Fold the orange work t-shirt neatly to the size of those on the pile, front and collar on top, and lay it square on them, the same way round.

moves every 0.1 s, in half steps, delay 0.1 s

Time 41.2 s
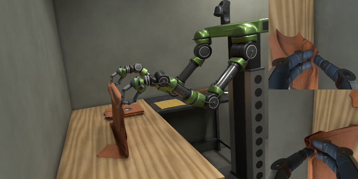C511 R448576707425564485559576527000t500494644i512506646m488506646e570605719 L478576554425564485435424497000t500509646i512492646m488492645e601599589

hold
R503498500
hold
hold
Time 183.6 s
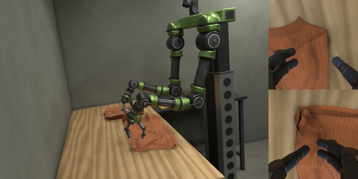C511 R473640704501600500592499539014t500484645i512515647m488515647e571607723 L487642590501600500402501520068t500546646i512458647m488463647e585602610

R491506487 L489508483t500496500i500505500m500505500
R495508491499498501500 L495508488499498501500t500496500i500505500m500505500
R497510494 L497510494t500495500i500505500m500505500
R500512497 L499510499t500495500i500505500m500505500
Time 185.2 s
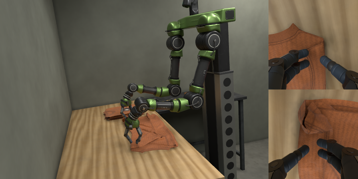C511 R470645700500600499592500540014t500484646i512515647m488515647e570607723 L484648586500600499402500518019t500521646i512484647m488487647e583602609

Lt500494500i500506500m500505500
Lt500494500i500506500m500505500
Lt500494500i500506500m500505500
L503502500t500494500i500506500
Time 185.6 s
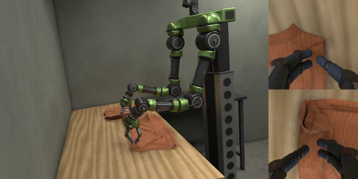C511 R470645700500600499592500540014t500484646i512515647m488515647e570607723 L484648586500600499402500518005t500514646i512490647m488492647e583602609

L503508500t500494500
L503516500t500495498i500504498m500504499
L503522500t500487493i500510495m500510495
L503528500t500482490i500514493m500514493
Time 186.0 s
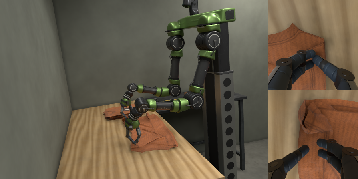C511 R470645700500600499592500540014t500484646i512515647m488515647e570607723 L484649586500600499402501518000t500507646i512496647m488496647e583602609

L501530501t500480488i500516491m500516491
L501528501t500487493i500510495m500510495
L500524500t500495498i500504498m500504498
L501518499t500486492i500512494m500513494
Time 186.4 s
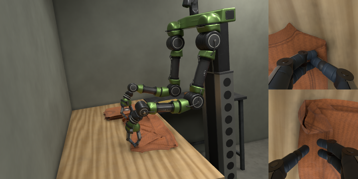C511 R470645700500600499592500540014t500484646i512515647m488515647e570607723 L484655586500600499402501518000t500503643i512499645m488499645e583602609

Lt500475483i500522487m500522487
Lt500472480i500524485m500525485
Lt500474481
Lt500477483i500520487m500521487
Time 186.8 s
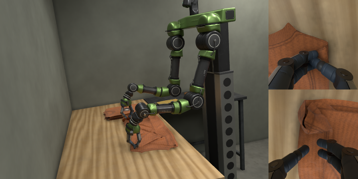C511 R470645701500600499592501540014t500484646i512515647m488515647e570607723 L484657586500600499402500518000t500499641i512502644m488502644e583602609

Lt500480486i500517490
Lt500483487i500515491m500515490
Lm500515491
R503498500 Lt500482487
hold
L504498499m500515490
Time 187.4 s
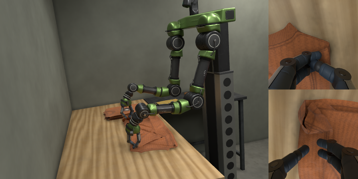C511 R470645700500600499592500540014t500484646i512515647m488515647e570607723 L484657586500600499402500518000t500495639i512507641m488508642e583602609

L506498495500498500500
L509498489500494500500
L512500486500492500500
L512500483500492500500
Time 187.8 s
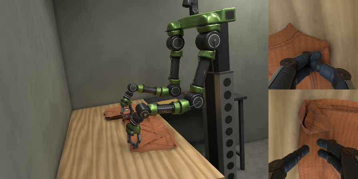C511 R470645700500600499592500540014t500484646i512515647m488515647e570607723 L484657585500600500401501516000t500495639i512507641m488508641e584602609

L513498482500492500500
L513498479500490500500
L515498481500490500500
L515498481500490500500
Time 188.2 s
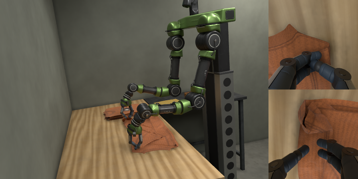C511 R470645700500600499592500540014t500484646i512515647m488515647e570607723 L487657581501600500401501511000t500495639i512507641m488508641e585602609

L515498481500490500500
L515500481500490500500
L515500481500492500500
L515498481500492500500
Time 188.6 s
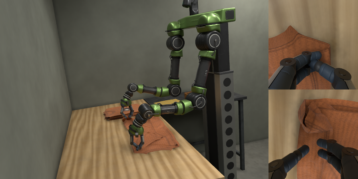C511 R470645700500600499592500540014t500484646i512515647m488515647e570607723 L489657578501600500400501504000t500495639i512507641m488508641e587603608

L513498482499492501500
L513498482499490501500
L510500485500492500500
L509498489
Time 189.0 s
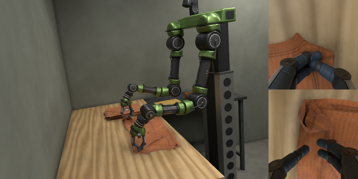C511 R470645700500600499592500540014t500484646i512515647m488515647e570607723 L491657574500600500400500499000t500495639i512507641m488508641e588603608

L506498495500498500500
hold
hold
hold
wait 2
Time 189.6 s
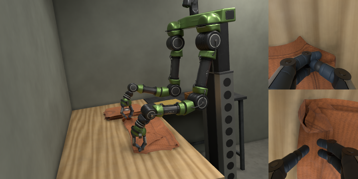C511 R470645700500600499592500540014t500484646i512515647m488515647e570607723 L492657573500600500400500498000t500495639i512507641m488508641e589603608

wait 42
L501500499
hold
L501502501
L501504501
hold
L503502497500498500500
L506502495
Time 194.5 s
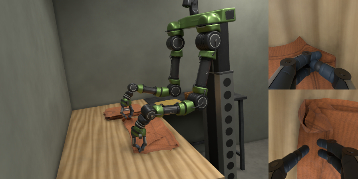C511 R470645700500600499592500540014t500484646i512515647m488515647e570607723 L492658573500600500400500498000t500495639i512507641m488508641e589603608

L507502490500496500500
L510500485500496500500
L511500482500496500500
L511500479500496500500
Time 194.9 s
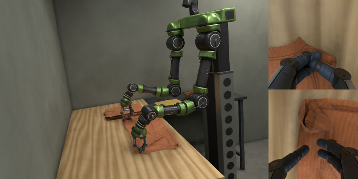C511 R470645701500600499592500540014t500484646i512515647m488515647e570607723 L493658571500600500400500495000t500495639i512507641m488508641e589603608

L511500482500496500500
L509500483500496500500
L510500485500496500500
L510500485500496500500
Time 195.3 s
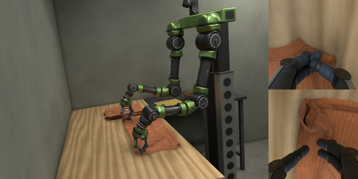C511 R470645700500600499592500540014t500484646i512515647m488515647e570607723 L494658568500600500400500493000t500495639i512507641m488508641e590603607

L510500485500496500500
L508500488
L506500492
hold
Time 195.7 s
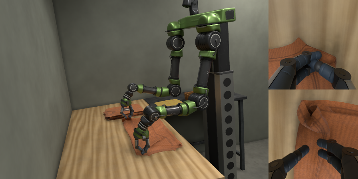C511 R470645700500600499592500540014t500484646i512515647m488515647e570607723 L496658566500600500400500491000t500495639i512507641m488508641e590604607

hold
hold
hold
hold
hold
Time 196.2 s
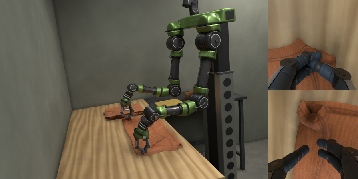C511 R470645700500600499592500540014t500484646i512515647m488515647e570607723 L496658565500600500400500491000t500495639i512507641m488508641e590604607

hold
hold
L501500499
hold
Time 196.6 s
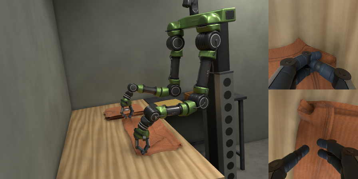C511 R470645700500600499592500540014t500484646i512515647m488515647e570607723 L496658565500600500400500491000t500495639i512507641m488508641e590604607

hold
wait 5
R500502500
R500504500
R497510500
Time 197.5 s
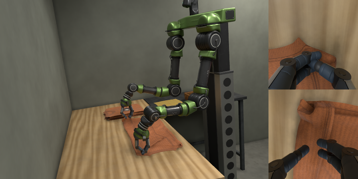C511 R470646700500600499592500540014t500484646i512515647m488515647e570607723 L496658565500600500400500491000t500495639i512507641m488508641e590603606

R494516500
R493522501
R493526501
R491528503
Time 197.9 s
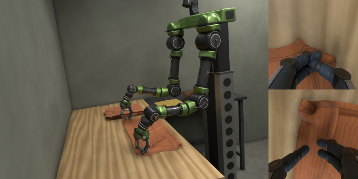C511 R469649700500600499592500540015t500484646i512515647m488515647e569607723 L496658565500600500400500491000t500495639i512507641m488508641e590603606

R490526504
R490522510
R490516515
R491512522500502500500
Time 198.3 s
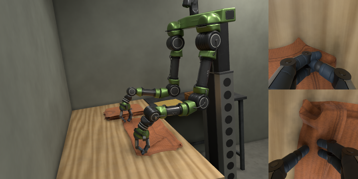C511 R467653701500600499592500540015t500484646i512515647m488515647e568607722 L496658565500600500400500491000t500495639i512507641m488508641e590603606

R489508529500504500500
R490504534
R489500538501504501500
R490500542501504501500
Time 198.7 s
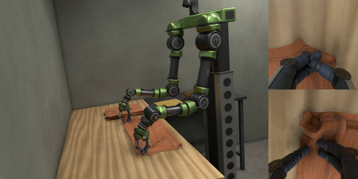C511 R465655707500600499592500538015t500484646i512515647m488515647e567606723 L496658565500600500400500491000t500495639i512507641m488508641e590603606

R491500544500504500500
R491500544500504500500
R492498541500506500500
R493498539500506500500
